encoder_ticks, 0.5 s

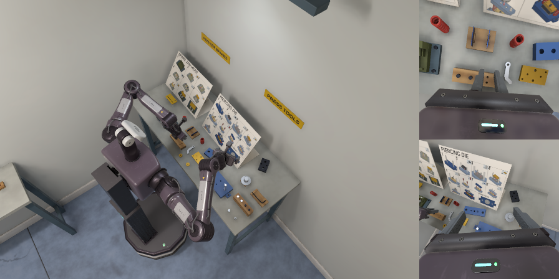R joints 42 109 -3 132 -66 20 -57, 438 -312 1208, 65 20 -73, 29 -96 0, 110. L joints 105 30 -108 121 -73 -14 -5, 445 76 943, 35 -3 -94, -8 -100 0, 22. Torso joints 721. Base. Camera -188 -745 2591, 38 35 -85, 69 -72 1
2521,3287,2010,3546,1293,2276,1394,110,3244,2394,824,3426,1215,1883,1987,22,721,0,0,2048

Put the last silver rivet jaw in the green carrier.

2517,3287,2014,3547,1293,2276,1396,110,3230,2223,769,3338,1269,1879,2078,22,721,0,0,2048
